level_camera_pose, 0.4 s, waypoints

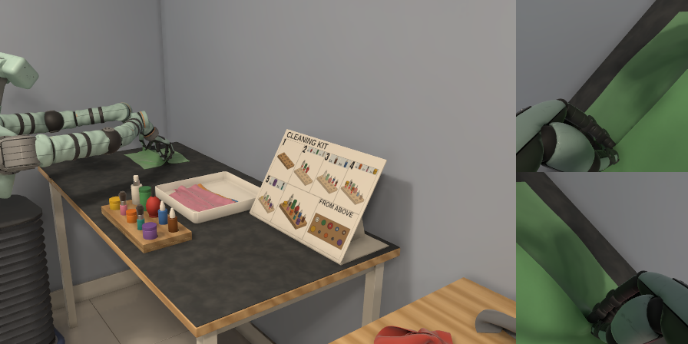R -399 636 2081, 0 100 0, 84 0 54, 0, tips 9 40 102, 18 44 105, 4 53 104. L -507 636 2248, 0 100 0, -84 0 -55, 0, tips 14 -36 104, 18 -47 105, 3 -42 105. Base. Camera 1461, 0 32 95, 100 0 0
R400659770500600500584500554000t500500500i500500500m500500500 L373659812500600500416500445000t500500500i500500500m500500500 B500500500

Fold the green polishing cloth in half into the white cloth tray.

R401656770500600500584500554000t505508497i498490496m500499500 L373656812500600500416500445001t500489495i499506498m501503498
